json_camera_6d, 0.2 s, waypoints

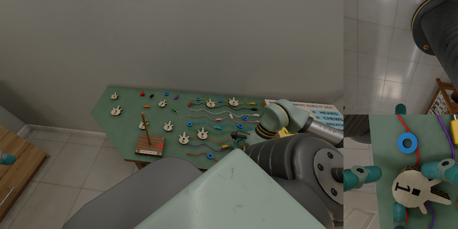R 298 182 580, -16 77 61, 59 -42 69, 56, tips 0 -34 139, 33 16 140, -33 17 141. L -382 121 234, 0 64 77, 83 -43 36, 142, tips 0 82 147, 71 -41 147, -71 -41 147. Base. Head -34 50. Camera 598, 0 -64 -77
{"right": {"position": [0.298, 0.182, 0.580], "rotation": [-0.788, -0.473, 0.394, 0.594, -0.420, 0.686], "gripper": 0.056, "thumb": [0.000, -0.034, 0.139], "index": [0.033, 0.016, 0.140], "middle": [-0.033, 0.017, 0.141]}, "left": {"position": [-0.382, 0.121, 0.234], "rotation": [-0.564, -0.636, 0.527, 0.826, -0.434, 0.360], "gripper": 0.142, "thumb": [0.000, 0.082, 0.147], "index": [0.071, -0.041, 0.147], "middle": [-0.071, -0.041, 0.147]}, "base": [0.000, 0.000, 0.000], "head": [-0.599, 0.877]}

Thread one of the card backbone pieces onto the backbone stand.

{"right": {"position": [0.292, 0.119, 0.578], "rotation": [-0.789, -0.473, 0.393, 0.594, -0.420, 0.687], "gripper": 0.041, "thumb": [0.000, -0.034, 0.139], "index": [0.027, 0.016, 0.139], "middle": [-0.027, 0.016, 0.139]}, "left": {"position": [-0.382, 0.121, 0.235], "rotation": [-0.564, -0.635, 0.527, 0.826, -0.434, 0.360], "gripper": 0.142, "thumb": [0.000, 0.082, 0.147], "index": [0.071, -0.041, 0.147], "middle": [-0.071, -0.041, 0.147]}, "base": [0.000, 0.000, 0.000], "head": [-0.599, 0.877]}
